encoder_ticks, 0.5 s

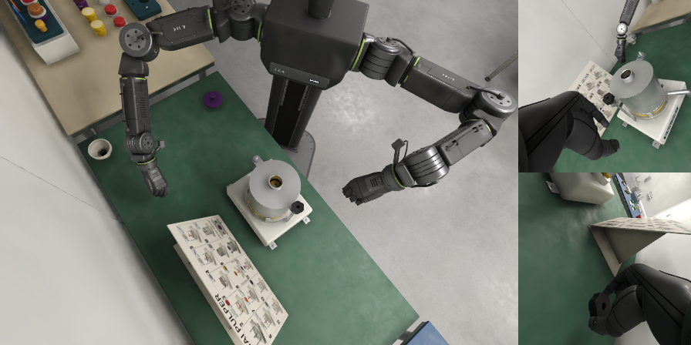R joints 79 63 -112 82 117 -20 -68, 559 -353 829, 29 -17 -94, 51 86 0, 20, tips 12 17 104, 12 61 105, 5 38 53, -9 36 47, -18 35 43. L joints 112 72 -100 113 113 -63 -21, 455 234 1105, 0 0 -100, -50 87 0, 12, tips 13 -22 105, 13 -57 105, 5 -37 62, -9 -34 55, -18 -32 50. Torso joints 737. Base. Camera 772 10 1844, -36 -4 -93, -30 95 7
2947,2761,774,2984,3381,1823,1269,20,12,17,104,12,61,105,5,38,53,-9,36,47,-18,35,43,3320,2872,912,3336,3336,1336,1804,12,13,-22,105,13,-57,105,5,-37,62,-9,-34,55,-18,-32,50,737,0,0,2048

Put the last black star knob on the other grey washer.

2951,2766,770,2992,3376,1826,1274,5,13,34,100,15,44,100,5,38,52,-9,36,47,-18,35,43,3323,2877,914,3343,3335,1335,1808,11,13,-22,105,13,-56,105,5,-36,62,-9,-34,55,-18,-32,49,737,-3,-1,2048
